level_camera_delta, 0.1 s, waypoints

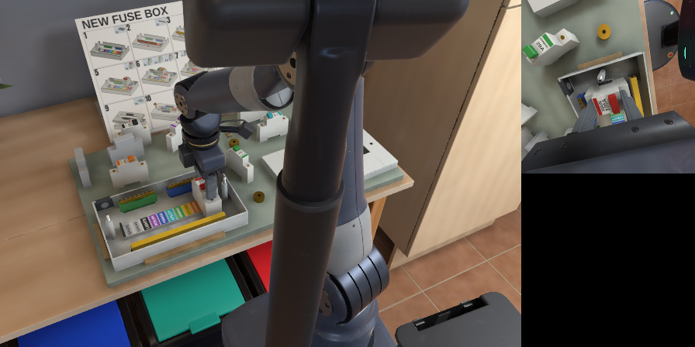R -92 719 703, 1 100 0, 45 0 -89, 44. Camera 806, 2 70 72, 100 -3 0

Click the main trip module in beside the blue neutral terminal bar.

R500500500500500500490
